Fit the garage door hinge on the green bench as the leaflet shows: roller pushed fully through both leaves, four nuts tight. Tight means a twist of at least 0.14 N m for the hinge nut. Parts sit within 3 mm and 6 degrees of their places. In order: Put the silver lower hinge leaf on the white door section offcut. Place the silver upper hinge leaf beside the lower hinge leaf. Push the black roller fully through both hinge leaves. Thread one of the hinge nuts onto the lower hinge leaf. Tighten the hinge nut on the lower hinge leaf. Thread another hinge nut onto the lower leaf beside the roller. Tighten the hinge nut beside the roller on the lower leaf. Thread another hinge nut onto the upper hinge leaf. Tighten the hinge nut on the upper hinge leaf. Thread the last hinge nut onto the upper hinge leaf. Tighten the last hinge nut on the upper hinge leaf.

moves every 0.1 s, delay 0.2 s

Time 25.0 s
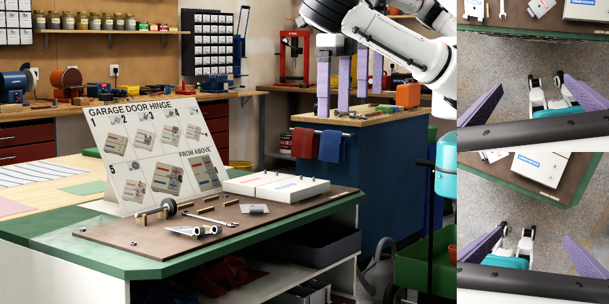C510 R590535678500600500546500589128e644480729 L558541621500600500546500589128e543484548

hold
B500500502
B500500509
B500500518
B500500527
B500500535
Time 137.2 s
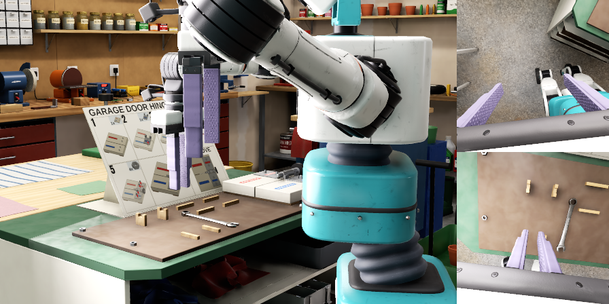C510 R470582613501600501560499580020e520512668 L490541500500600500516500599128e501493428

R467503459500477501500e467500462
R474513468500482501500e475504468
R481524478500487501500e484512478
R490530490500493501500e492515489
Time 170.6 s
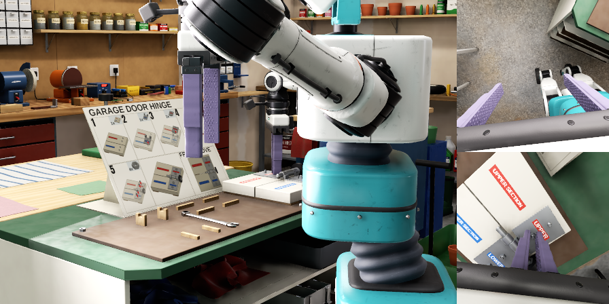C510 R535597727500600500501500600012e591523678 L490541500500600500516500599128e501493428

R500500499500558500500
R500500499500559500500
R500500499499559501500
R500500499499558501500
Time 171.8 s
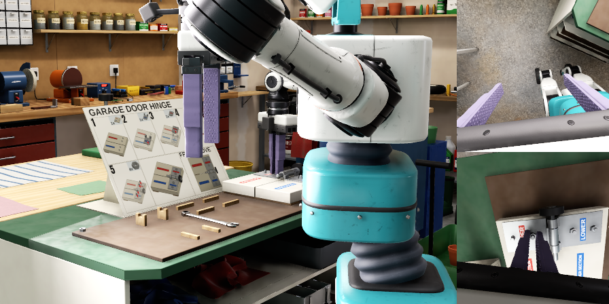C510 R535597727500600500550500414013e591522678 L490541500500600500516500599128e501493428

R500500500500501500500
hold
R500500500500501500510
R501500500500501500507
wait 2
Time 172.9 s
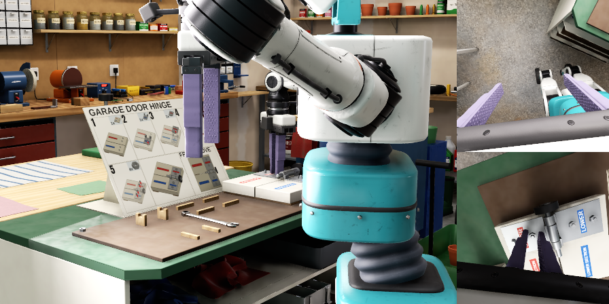C510 R535597727500600500542500409020e591522678 L490541500500600500516500599128e501493428

R493468493500495500500
R485471485500490500500
R473482474500484499500
R464494465500478499500
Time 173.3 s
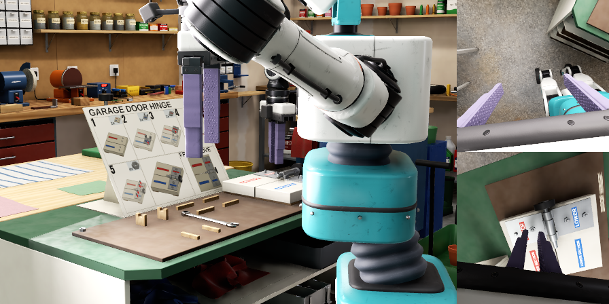C510 R533587725499600500545500411020e592523678 L490541500500600500516500599128e501493428

R460500462500475500500
R459500461500475500500
R459500460499475500500
R459500460499475500500
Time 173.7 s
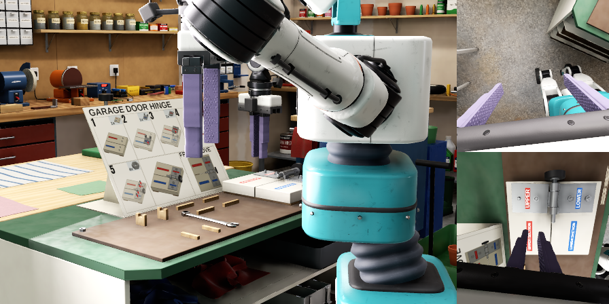C510 R517582710500600501574501432020e584521680 L490541500500600500516500599128e501493428

R459500460500475500500
R459500460500474500500
R459500460499474500500
R458500460499475501500e461495499
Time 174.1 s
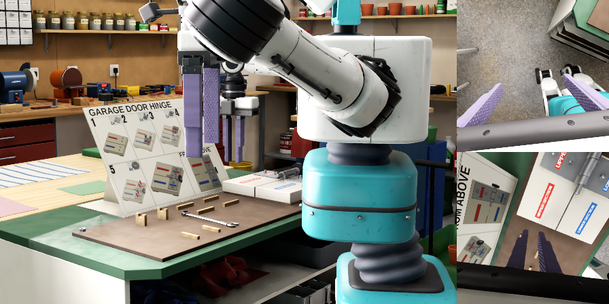C510 R501582694500600501592500461020e574520682 L490541500500600500516500599128e501493428

R459500460499475501500e460493497
R459499461500475500500e458492495
R459500461500475500500
R459500460500475501500
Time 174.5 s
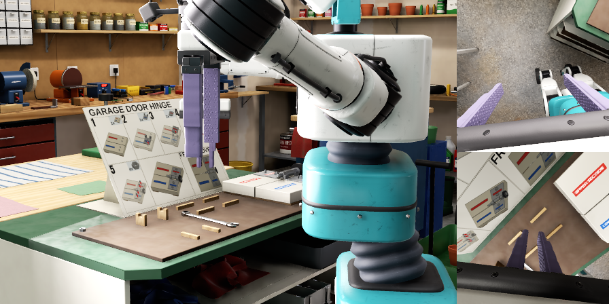C510 R482582676500600500600500500020e557518682 L490541500500600500516500599128e501493428

R459500461500475501500
R459500461500475500500
R459500460500475500500
R459499460500475501500
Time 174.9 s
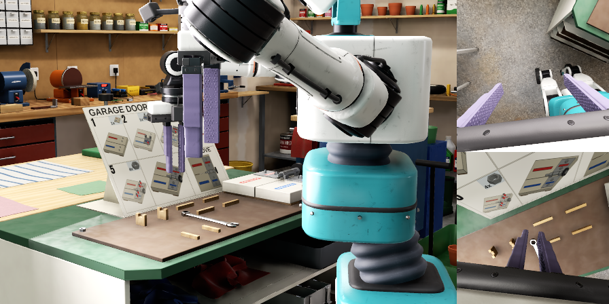C510 R464582658500600500593500538020e537516677 L490541500500600500516500599128e501493428

R459500461500475501500
R459500461500474501500e458496466
R459500460500474501500
R459499461500475501500
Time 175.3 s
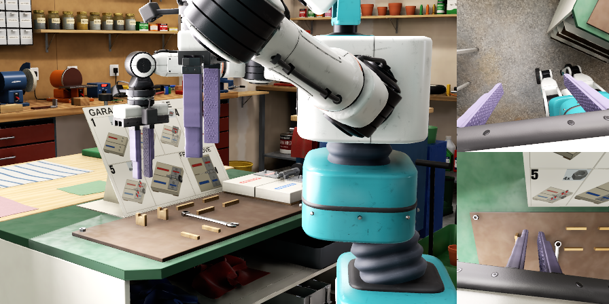C510 R446582641501600500571499570020e516516665 L490541500500600500516500599128e501493428

R459500462500476501500
R461502464500477501500
R469513470500481501500
R479525479500487501500
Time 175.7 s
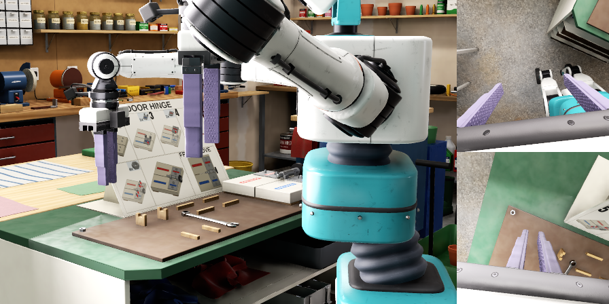C510 R428582623501600500539500592020e499515646 L490541500500600500516500599128e501493428

R488531491500493501500
R495529499
R499518501
hold
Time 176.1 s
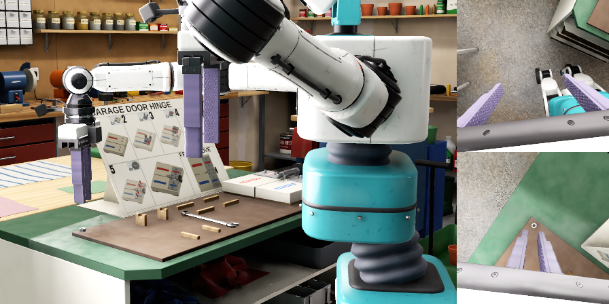C510 R418593613501600500518500598020e491522628 L490541500500600500516500599128e501493428

hold
hold
R499508501
R499517502
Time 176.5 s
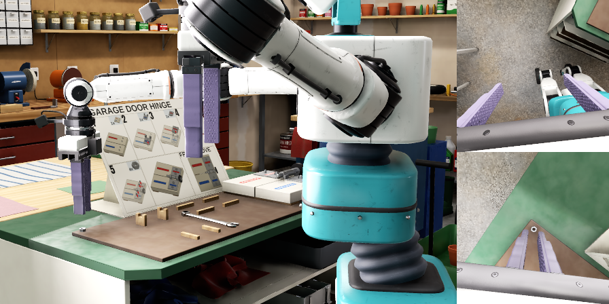C510 R418596613500600500518500598020e491523629 L490541500500600500516500599128e501493428

R499518501
R499515500
R500513500
R501513500
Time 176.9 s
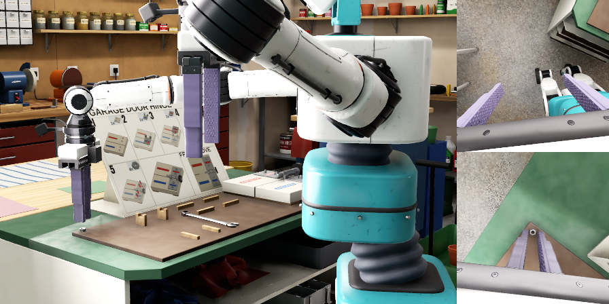C510 R417601614500600500518500598020e491526628 L490541500500600500516500599128e501493428

R500508500
hold
hold
R500500500501500500480
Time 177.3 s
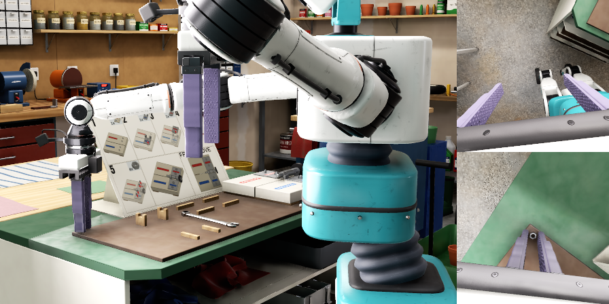C510 R417606614500600500518500598020e491529627 L490541500500600500516500599128e501493428

hold
hold
hold
hold
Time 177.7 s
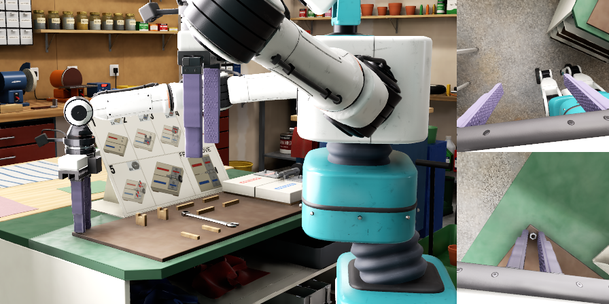C510 R417606614500600501518500598017e491529626 L490541500500600500516500599128e501493428

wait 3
R500486500e501489504
R500471500e500481506
R500462500
R502460501499499500500
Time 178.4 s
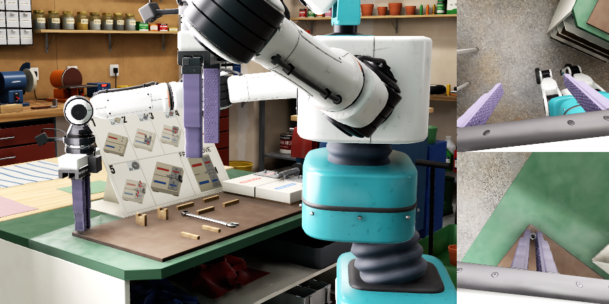C510 R417602614499600501518499598012e491524628 L490541500500600500516500599128e501493428

R506462506499496500500
R513468514500493499500
R523481525500487499500
R532494535500481499500
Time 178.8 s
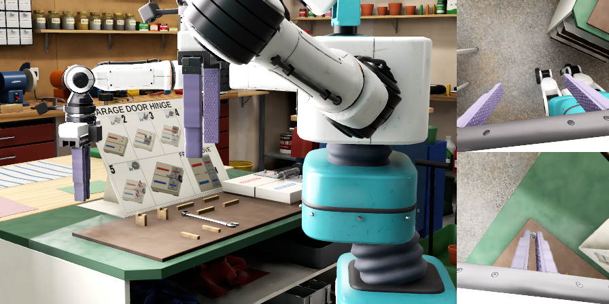C510 R419585616499600500514500599012e493517635 L490541500500600500516500599128e501493428

R537500540500478499500e534497551
R538501541500478499500e536498546
R538501541500478499500e536500540
R538501541500478499500e539500536
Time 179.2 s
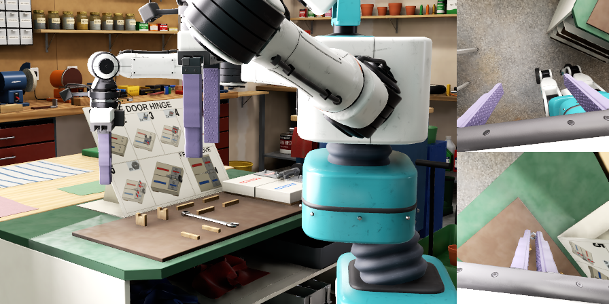C510 R433582631499600501485499599012e507515657 L490541500500600500516500599128e501493428

R537500541500478499500
R537500541500478499500
R538501541500478499500
R538501541500477499500
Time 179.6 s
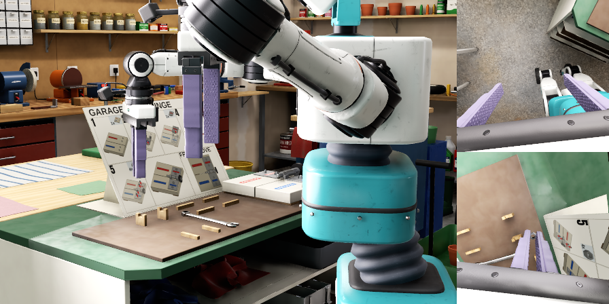C510 R448582647499600500457499590012e520515668 L490541500500600500516500599128e501493428

R537500541500477499500
R537500541500478499500
R537500541501478499500
R537500541501478500500
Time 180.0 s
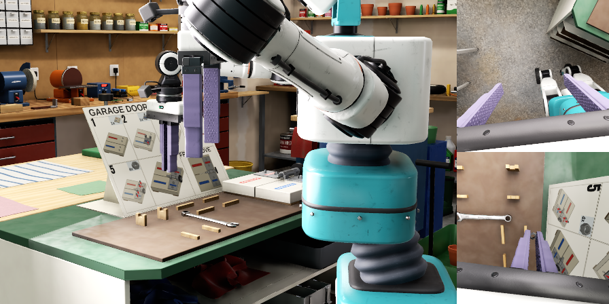C510 R464582665499600500429500570012e539517678 L490541500500600500516500599128e501493428

R537500541500478500500
R538500541500478499500
R538501540501478499500
R537501541501478500500
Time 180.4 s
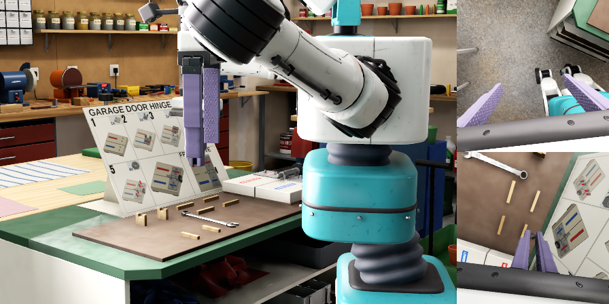C510 R481582684499600500409499542012e556519682 L490541500500600500516500599128e501493428

R537500541500477500500
R537500541500477499500
R537500540501478499500
R537500540501478500500
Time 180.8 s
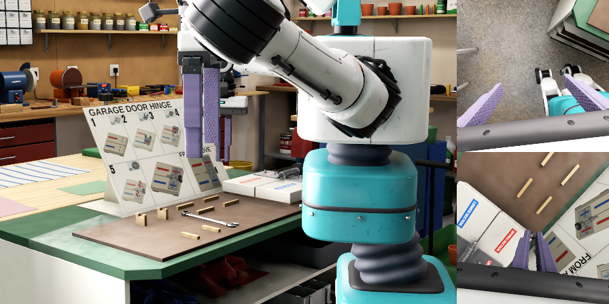C510 R500582704500600499400500505012e573520682 L490541500500600500516500599128e501493428

R537500541501477500500
R536500540501478500500
R531502534501481500500
R524504527500485500500
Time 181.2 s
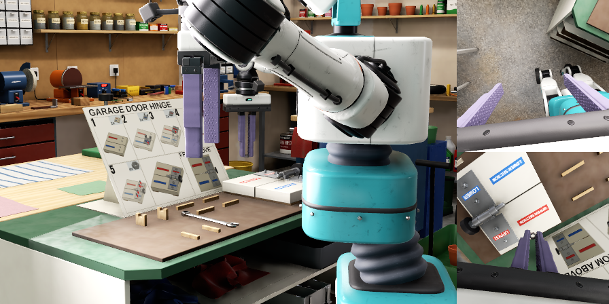C510 R514582720500600500403500475012e579520681 L490541500500600500516500599128e501493428

R516510519501490499500
R510515511501494499500
R505511505501497500500
hold
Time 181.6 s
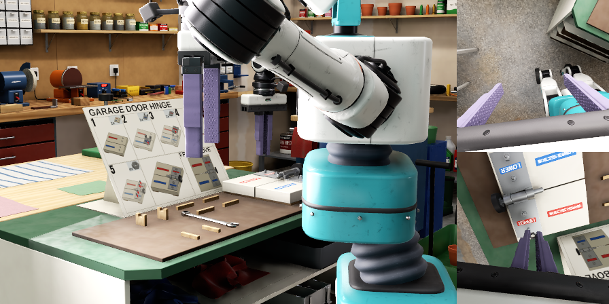C510 R526585733500600500412500453012e580520681 L490541500500600500516500599128e501493428

hold
hold
hold
hold
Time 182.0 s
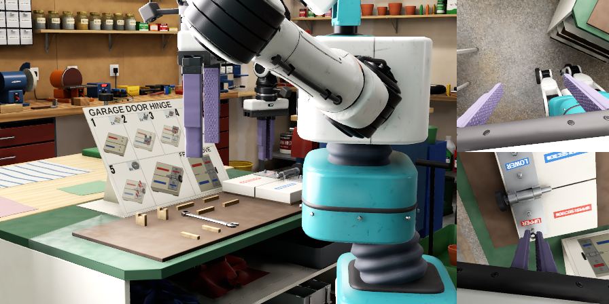C510 R527587734500600501413500451012e581520681 L490541500500600500516500599128e501493428

R499508500
R499514501
R500514501
R500510500
R500508500
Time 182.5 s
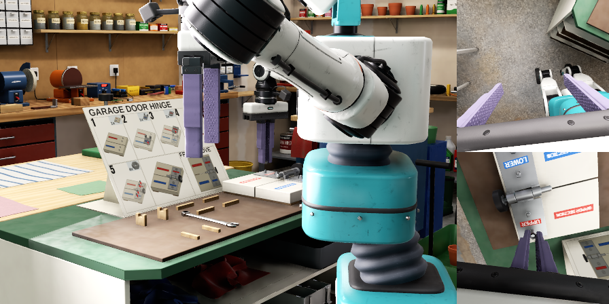C510 R526590734500600500413500452012e580520681 L490541500500600500516500599128e501493428

R500507500
R500506500
R500505500499504500500
R500503500499524500500
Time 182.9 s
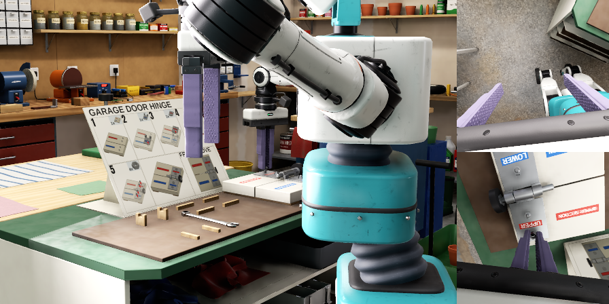C510 R526594734500600500413500452012e580520681 L490541500500600500516500599128e501493428

R500501500500547500500
R500501500500557500500
R500501500500558500500
R499501500500558500500
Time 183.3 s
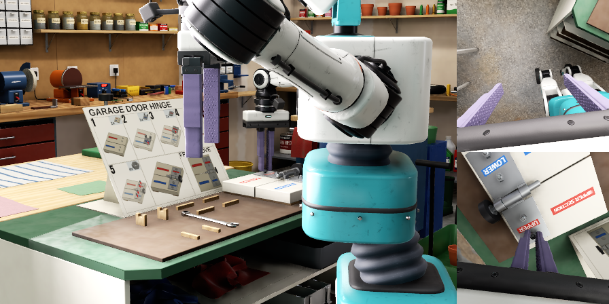C510 R527595734500600500401500487012e580520681 L490541500500600500516500599128e501493428

R499501500500558500500
R499501500500558500500
R499501500500558501500
R499501500500559501500
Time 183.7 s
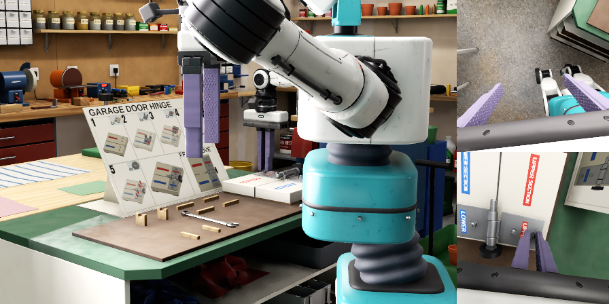C510 R527595734500600500435500576012e580519681 L490541500500600500516500599128e501493428

R499501500499559500500
R499501500499558500500
R499501500500558501500e501502501
R499501500500559501500
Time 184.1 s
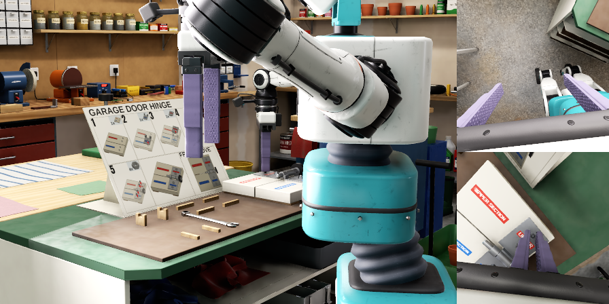C510 R527595734500600500509500600012e579519681 L490541500500600500516500599128e501493428

R499501500500559500500
R499501500500558500500
R499501500500558501500
R499501500500558501500
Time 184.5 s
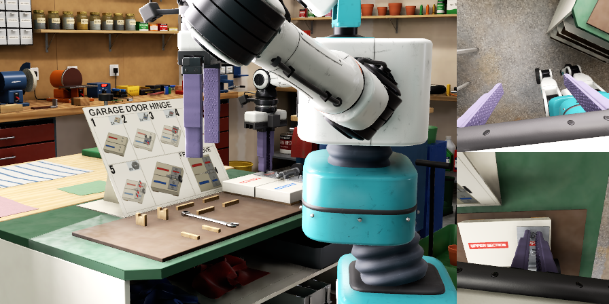C510 R527595734500600500583500555012e580520681 L490541500500600500516500599128e501493429

R499501500500558500500
R499501501500559500500
R499501501500559501500
R499501501500558501500
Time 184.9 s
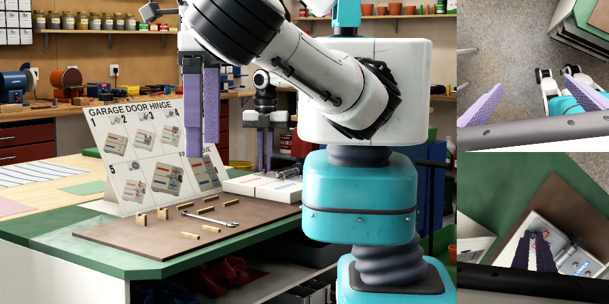C510 R526596734500600500595500470012e580519681 L490541500500600500516500599128e501493428

R499501501500558501500e500503500 Le499500500
R499500501500559501500
R499500500500557500500
R500500500500551500500
